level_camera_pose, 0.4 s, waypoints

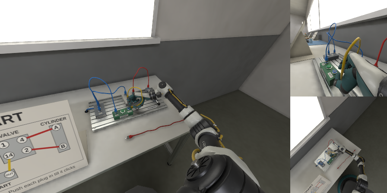R -54 507 488, -57 70 -43, -81 -40 43, 5, tips 17 32 106, 18 62 108, 6 44 74, -10 40 66, -21 39 60. Base. Head -41 36. Camera 565, 5 65 76, 100 -7 0
R487627372443570457419460543005t500500500i500500500m500500500r500500500l500500500 B500500500 E500500

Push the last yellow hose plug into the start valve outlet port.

R488626372445571457418463544006i500501500l500499499
